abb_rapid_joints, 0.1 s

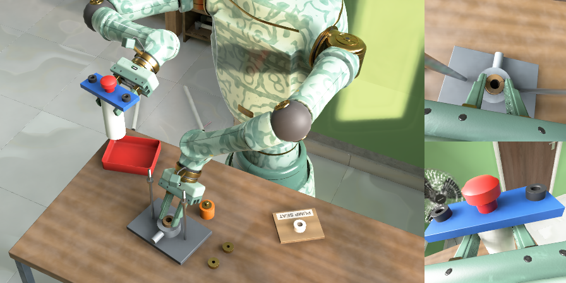R joints 94 31 -77 121 55 -109 -66, 585 -82 354, 95 6 -31, 6 -100 -1, 48. L joints 106 16 -129 97 -146 64 90, 574 92 57, 56 3 -83, 6 -100 0, 31. Torso joints 302. Base. Camera 1299 878 1394, -53 -47 -70, -67 74 1
T_ROB_R: MoveAbsJ [93.8,31.0,-77.1,121.0,55.1,-108.7,-66.2], vmax, fine, tool0;
T_ROB_R: g_MoveTo 48.0;
T_ROB_L: MoveAbsJ [106.5,15.6,-129.2,97.5,-146.2,64.4,89.9], vmax, fine, tool0;
T_ROB_L: g_MoveTo 30.7;
Set_torso [301.6];
Set_base [0.0,0.0,0.0];

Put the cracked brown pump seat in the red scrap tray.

T_ROB_R: MoveAbsJ [93.8,31.0,-77.1,121.1,55.1,-108.8,-66.1], vmax, fine, tool0;
T_ROB_R: g_MoveTo 39.8;
T_ROB_L: MoveAbsJ [108.6,16.4,-128.5,99.5,-144.9,65.5,88.9], vmax, fine, tool0;
T_ROB_L: g_MoveTo 26.7;
Set_base [0.0,-0.1,0.0];
